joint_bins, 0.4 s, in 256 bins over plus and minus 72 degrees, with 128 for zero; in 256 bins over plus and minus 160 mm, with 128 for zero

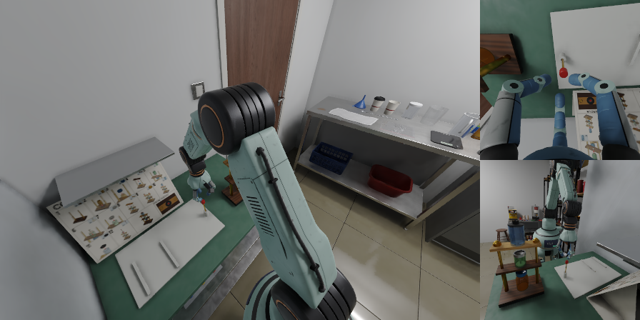R joints 3 29 104 -1 40 -63, 502 -26 179, 4 -2 -100, 47 88 0, 33, tips 0 -24 146, 21 12 146, -21 12 146. Torso joints 319. Base. Camera 33 154 781, 58 -51 -64, -66 -75 0

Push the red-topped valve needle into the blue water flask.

127 129 129 128 126 130 60 128 128 128 128 128 128 128 128 128 128 128 128 128
